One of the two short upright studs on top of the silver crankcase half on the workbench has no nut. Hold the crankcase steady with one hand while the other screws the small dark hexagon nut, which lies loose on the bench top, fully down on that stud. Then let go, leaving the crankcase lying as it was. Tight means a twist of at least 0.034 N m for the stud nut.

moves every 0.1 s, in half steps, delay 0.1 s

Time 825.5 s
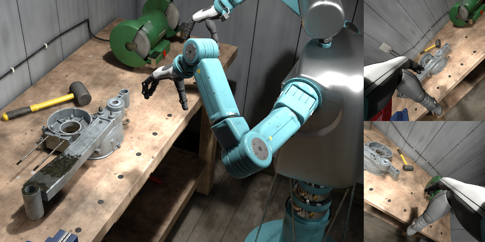C537 R522711631500600500413500550096t515488623i521606624m504606625e587674677 L495709541500600500587500450096t515512623i521394624m504394625e544702476

hold
R500506500 L500506500
R498518501e495516503 L498518501e497518502
R497532502e491532505 L497532502e491536505
R497546502499500498500e488546507 L497544502499500498500e484558509
R497554502e485550511 L497554502e476578514
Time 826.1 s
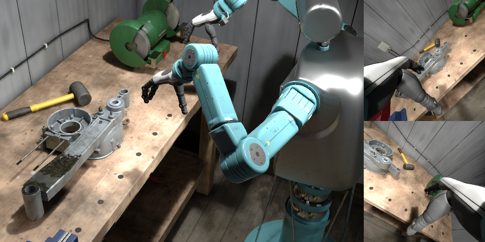C537 R522717631501600500413501550096t515488623i521606624m504606625e585681678 L494715541500600500587500450096t515512623i521394624m504394625e542710477

R500546500e487542510 L500548500e476572511
R502536499e491534508 L500534500e481554511
R500534500e490534506 L502536499e483552510
R498536501e490536506 L500536500e483552510
R498540501e488540507 L498540501e482558513
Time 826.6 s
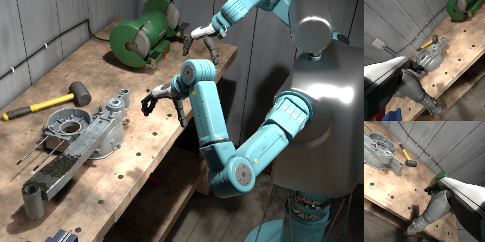C537 R521729631501600500413501550096t515488623i521606624m504606625e582691681 L494727542501600500587499450096t515512623i521394624m504394625e536727480

R502536499e488538507 L500536500e482552513
R502534499e488536507 L502536499e484552512
R502532499e490534506 L502532499e484548512
R500534500e488536507 L502534499e484548512
R502532499e489534504 L502532499500500500500e485546511
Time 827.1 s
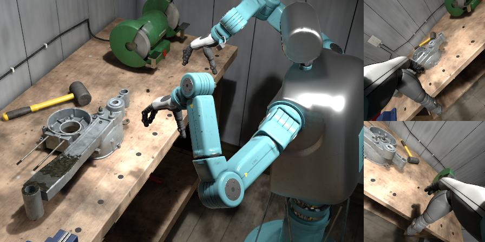C537 R522738631501600500413501550096t515488623i521606624m504606625e578701683 L494736541501600500587499450096t515512623i521394624m504394625e531741484

R503520498e490528503 L503522498e490532506
R503506498501500502500e496516500 Le496512500
L502498499
hold
hold
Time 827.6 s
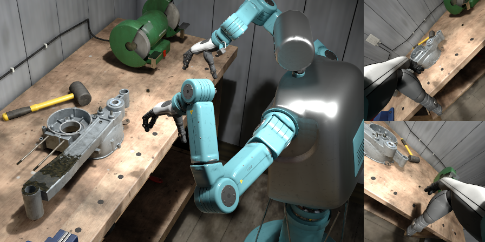C537 R522740631500600500413500550096t515488623i521606624m504606625e577705683 L495738541500600500587500450096t515512623i521394624m504394625e530745484

hold
hold
Li499500500m500508500
L500500500501500502500i497500500m500530494
Li495500500m501553474
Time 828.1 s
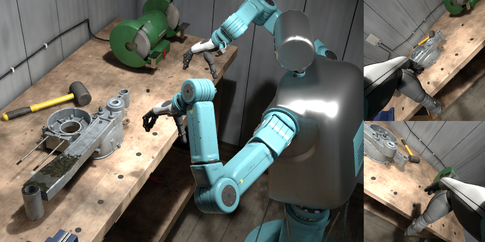C537 R522741631500600500413500550096t515488623i521606624m504606625e577705683 L495739541500600500587500450096t515512623i520394624m504405625e530745484

Li495500500m502552453
Lm501531457
hold
hold
Lm500501497
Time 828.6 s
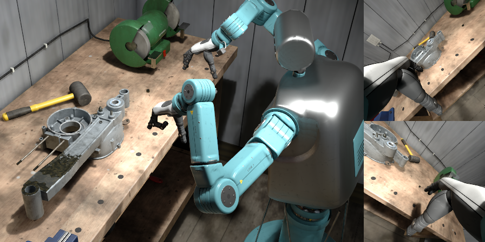C537 R522741631500600500413500550096t515488623i521606624m504606625e577705683 L495739541500600500587500450072t515512623i515395624m506456575e530745484

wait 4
Rt502501500i500502499
Rt527518502i501506497m500506499
Rt554548492i503523487m500519496
Rt557576473i505533478m500534487
Rt526590455i505533474m500534484
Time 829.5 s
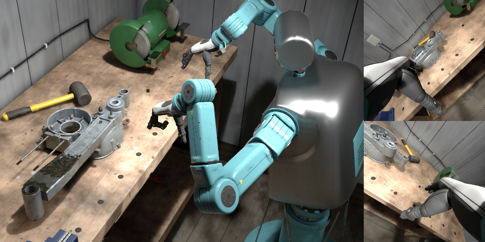C537 R522741631500600500413500550080t567529617i524622616m504625621e577705683 L495739541500600500587500450072t515512623i515395624m506457574e530745484

Rt490574458i503522480m500527482
Ri501510490
Rt488515491i500500499
Rt495499503i495483514m500486511
Rt494483510i490452527m500442522
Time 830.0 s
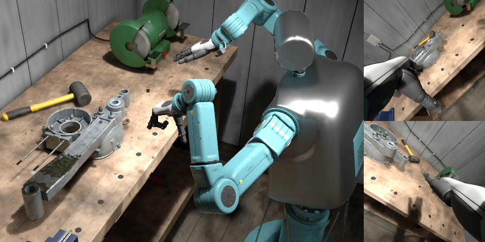C537 R522741631500600500413500550028t561600577i525637604m504649606e577705683 L495739541500600500587500450072t515512623i515395624m506457574e530745484

Rt484470512i492423524m501403498
Rt473458504i496426511m502411463
Rt471460495i500453500m502450450
Rt478471495i500483497
Rt487484497i500496499m501499489
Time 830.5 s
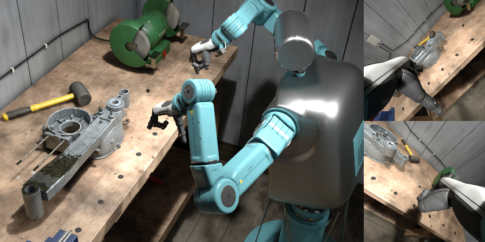C537 R522741631500600500413500550000t529551584i517552626m506544578e577705683 L495739541500600500587500450072t515512623i515395624m506457574e529745484

Rt495495498m500499496
Rt497497497i500495499
hold
Rt498499498
Ri500499500
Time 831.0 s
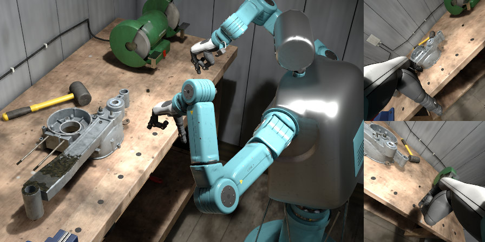C537 R522741631500600500413500550000t521544580i517548625m506543574e577705683 L495739541500600500587500450072t515512623i515395624m506457574e529745484

hold
hold
hold
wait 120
L499504503500508500500t500496501i500510501
L499506510500516500500t500490501i500515501
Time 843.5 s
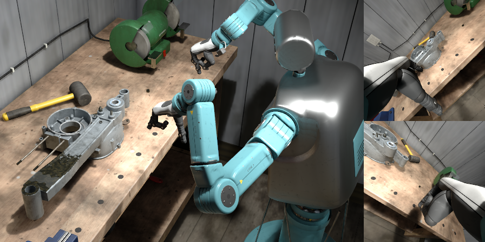C537 R522741631500600500413500550000t521544580i517547624m506543574e577705683 L495739541500600500586500449070t515512623i515397624m506457574e529746485

L496512518500522500500t500489501i500516496
L496516525500526500500t500488500i500514489
L495518528499530498500t500489495i501513483
L495518528500530500500t500488488i501510487
L496514525500528500500t500488483i501510493
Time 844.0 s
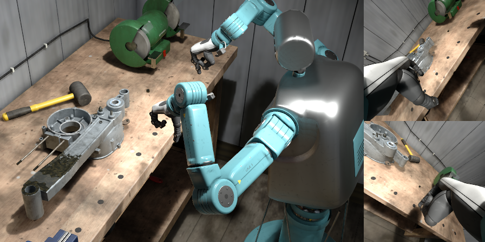C537 R522741631500600500413500550000t521544580i517547624m506543574e577705683 L494743548500600500571500429037t516492620i516423609m506457574e529747485

L496512521500524500500t500491487i501510499
L496508514500516500500t501489492i501505500
L499506510500510500500t501489497i500504500
Lt500497499i500504499
Lt500495498i501511496m501500498
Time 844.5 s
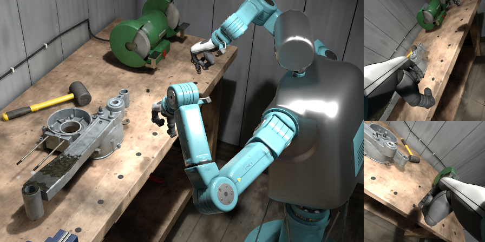C537 R522741631500600500413500550000t521544580i517547624m506543574e577705683 L493745551500600499560499420017t516477606i517432608m506457574e529746485

Lt500501500i500501500m500499500
Lt501497500
Lt501498501i499495502
Lm500500501e494512506
Le482524517
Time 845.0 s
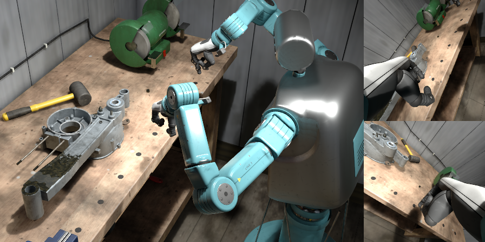C537 R522741631500600500413500550000t521544580i517547624m506543574e577705683 L493745551500600499561499420015t517474606i517433608m506456574e528747486

L500500500e474532526
Le470536533
Le476526527
L502500499500502500500
L500500500
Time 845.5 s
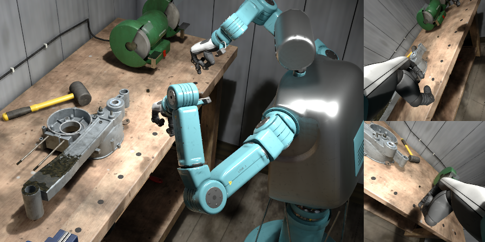C537 R522741631500600500413500550000t521544580i517547624m506543574e577705683 L493745551500600500560500420014t517474607i517433608m506456574e522754492

L500500500500500500500
hold
L500500500
R502500503 L498500508
R509500511e511494512 L496498521e508470486
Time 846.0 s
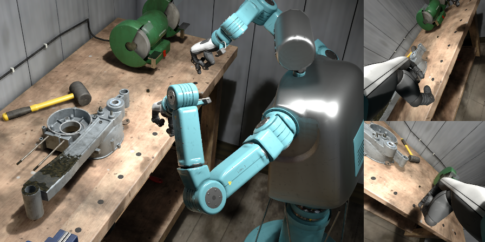C537 R522741631500600500413500550000t521544580i517547624m506543574e578705683 L493745552500600500560500420014t517474607i517433608m506456574e522753492

R516500525e524486523 L494498538e505458488
R522500538e538478531 L492498555e479480519
R527500547e547476538 L487500571e453496552
R530500554e549486546 L483500588e445494565
R535500558e547500551 L484496598e445488573
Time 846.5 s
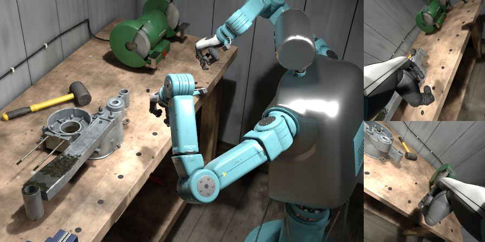C537 R528741641500600500413500550000t521544580i517547624m506543574e587700692 L490745568501600499560499420014t517474607i517433608m506456574e515747499

R531500556 L484496606e448482580
R527500547 L482498607e454482586
R518500531 L481498605
R511500519 L483498604
R505500509 L481500605
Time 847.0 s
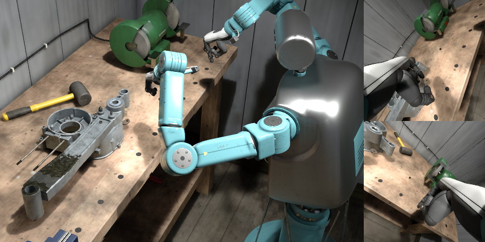C537 R534741652500600500413500550000t521544580i517547624m506543574e596702701 L485744596501600499560499420014t517474607i517433608m506456574e502744523

L481500605
L481500605
R500500500 L481502605
L483508604
L482518602
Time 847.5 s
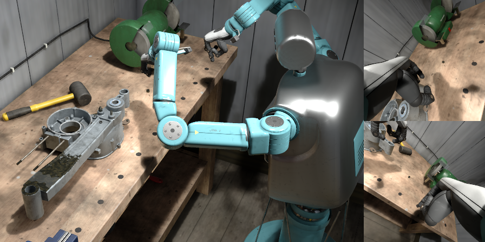C537 R534741653500600500413500550000t521544580i517547624m506543574e596702702 L480744624501600499560499420014t517474607i517433608m506456574e499740548

L482532598
L482544595
L483558588
L485568580
L486578570
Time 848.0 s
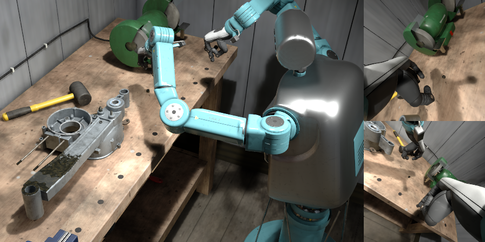C537 R534741653500600500413500550000t521544580i517547624m506543574e596702702 L475756648500600499560499420014t517474607i517433608m506456574e503742567

L489582559
L491576544
L493562532e508524514
L496544521
L498530513
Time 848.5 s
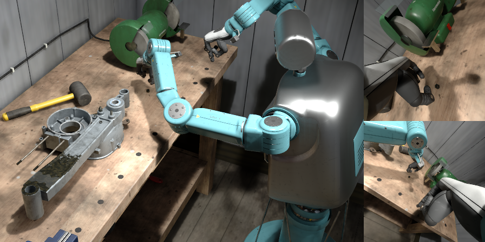C537 R534741653500600500413500550000t521544580i517547624m506543574e596702702 L473773660500600499560499420014t517474607i517433608m506456574e506749574

L499516507
hold
hold
hold
L501510497
L503522496
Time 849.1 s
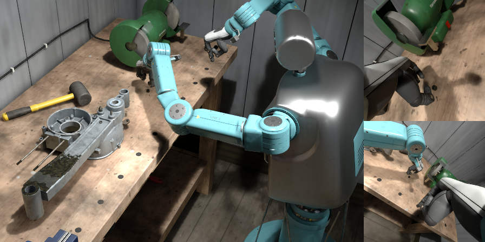C537 R534741653500600500413500550000t521544580i517547624m506543574e596702702 L473776661500600500560500420014t517474607i517433608m506456574e506750575

L503530496
L503532496
L501528497502500499500
L501524497
L500514500
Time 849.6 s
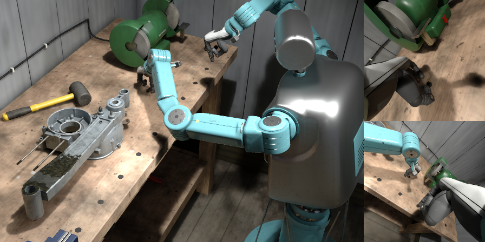C537 R534741653500600500413500550000t521544580i517547624m506543574e596702702 L473783660501600500560500420014t517474607i517433608m506456574e506755572

L500508500
L500504500
hold
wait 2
L500502500
hold
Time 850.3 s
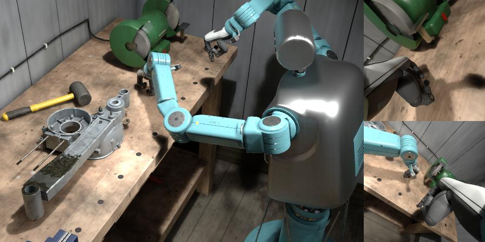C537 R534741653500600500413500550000t521544580i517547624m506543574e596702702 L473785660501600500560500420014t517474607i517433608m506456574e506756572

L500504500
hold
L500502500
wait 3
L500502500
hold
L500504500
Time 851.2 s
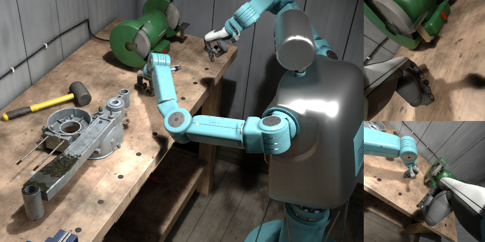C537 R534741653500600500413500550000t521544580i517547624m506543574e596702702 L473786660500600501560500420014t517474607i517433607m506456574e506756572

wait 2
Lt500497500i500502500
Lt500495500i500505500
hold
L500502500i500504501
Li500504501
Lt500498500i500505500
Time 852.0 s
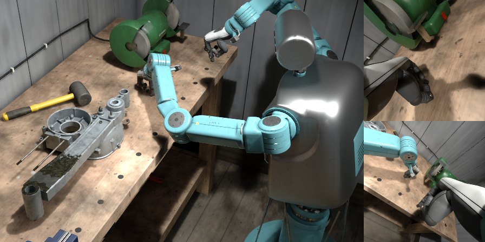C537 R534741653500600500413500550000t521544580i517547624m506543574e596702702 L473786660501600501560500420007t517469607i518437608m506456574e506757572

L502502499t500498500i500505500
Lt500497500i500505500
Lt501500500i500501500
L500502500t501499499i501502499m500500499
Lt501498498i501503498m500500497
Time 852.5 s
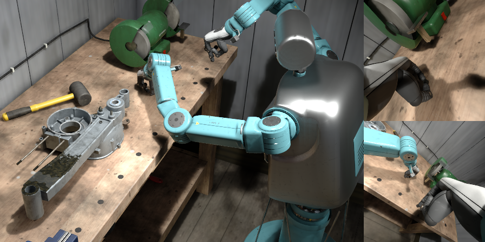C537 R535741653500600500413500550000t521544580i517547624m506543574e596702702 L473785660500600501560500420004t518468607i518441608m506456574e506757572

hold
Lt500497499i500504499m500500497
Lm500500497
Lm500500497
Lm500500497
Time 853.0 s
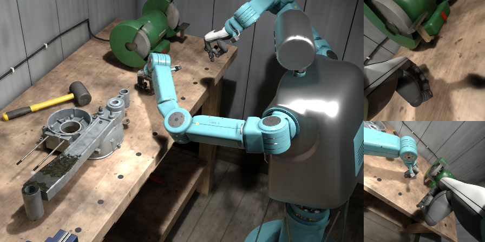C537 R535741653500600500413500550000t521544580i517547624m506543574e596702702 L473786660501600501560500420002t518467606i518442608m506456570e506757572

hold
Lm500500497
hold
L500500500
L500492500m500499498
L500482500
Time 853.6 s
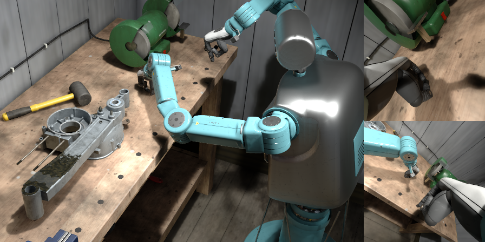C537 R534741653500600500413500550000t521544580i517547624m506543574e596702702 L473785660501600500560500420003t518467606i518442608m506456565e506756572

L500464500
L500448500
L500430500500494500500
L500418500500488500500
L500404500500482500500
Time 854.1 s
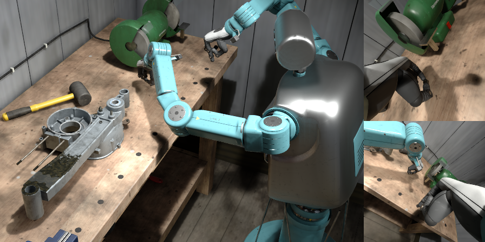C537 R534741653500600500413500550000t521544580i517547624m506543574e596702702 L473770660501600501564500423003t518467606i518442608m506455564e506748575

L500396500498480501500
L496394489498478501500
R497500499 L491400473500476500500
R487500493500494504500 L479424443501474502500e491454473
R471500484502490508500 L472452417501474502500
